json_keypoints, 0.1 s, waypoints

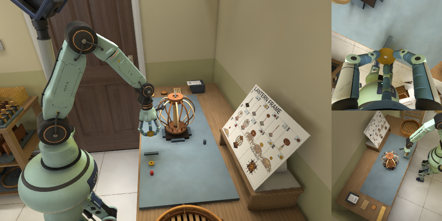R 369 162 166, 3 0 -100, -2 -100 0, 35, tips 0 -25 146, 22 12 146, -23 12 146. Base. Camera 408 -765 851, 4 85 -52, 100 -8 -5
{"arm": {"points": [364.7, 162.0, 285.7, 369.5, 189.3, 165.7, 368.2, 134.6, 165.7], "thumb": [0.0, -25.3, 145.6], "index": [21.7, 12.0, 145.7], "middle": [-22.9, 12.2, 145.7]}, "base": [0.0, 0.0, 0.000]}

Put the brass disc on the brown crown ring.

{"arm": {"points": [373.1, 164.8, 338.3, 373.5, 184.8, 218.3, 373.2, 144.8, 218.3], "thumb": [0.0, -18.4, 143.2], "index": [12.1, 6.8, 142.0], "middle": [-12.8, 7.3, 141.8]}}
